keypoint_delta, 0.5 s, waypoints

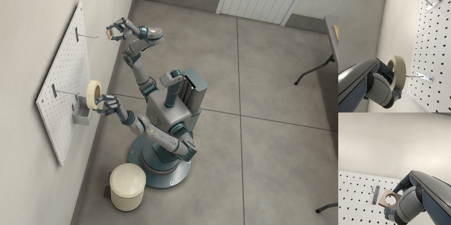R -127 999 1089, -88 28 -37, -40 -87 30, 17, tips 16 20 122, 15 71 123, 7 32 70, -8 29 64, -17 31 56. L -147 1026 690, -90 -23 -36, -2 86 -50, 12, tips 15 -35 120, 23 -62 122, 6 -63 122, -8 -29 64, -17 -31 56. Camera 2377, 12 83 55, 99 -14 0

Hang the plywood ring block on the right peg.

R485480455488482509502507501t501510498i501491499m500500501r500500499l500500501 L477501494498492509498513497t502482492i499505499m500509496r500500499l500500501
